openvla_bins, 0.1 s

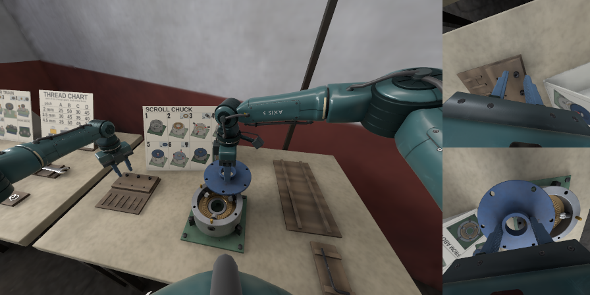R 22 77 507, 1 80 60, -8 60 -79, 58. L -418 101 648, 0 80 60, 64 -46 62, 33. Base. Camera 523, 0 -80 -60

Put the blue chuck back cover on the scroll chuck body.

124 134 120 128 127 127 113 128 128 128 128 128 128 76 128 128 128
